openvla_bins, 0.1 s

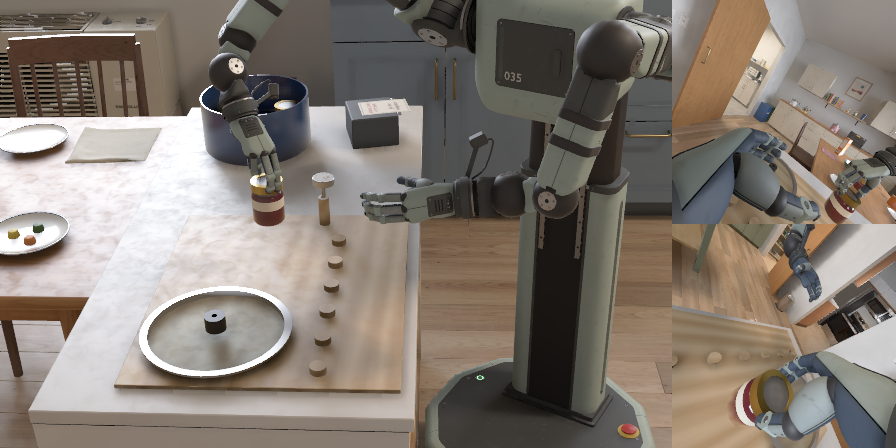R -128 -79 1782, 5 87 50, 45 42 -79, 50, tips 13 10 104, 20 72 105, 5 71 105, -8 36 47. L 79 -54 1590, -69 -19 69, 70 -37 60, 71, tips 13 2 104, 18 -81 105, 3 -81 105, -11 -82 102. Base. Camera 1792, -5 -87 -49

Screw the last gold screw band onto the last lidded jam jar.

141 131 111 126 92 107 111 128 128 128 128 128 128 128 128 128 128 128 128 118 133 133 129 135 133 224 128 128 128 128 128 128 128 128 128 128 128 128 128 128 128
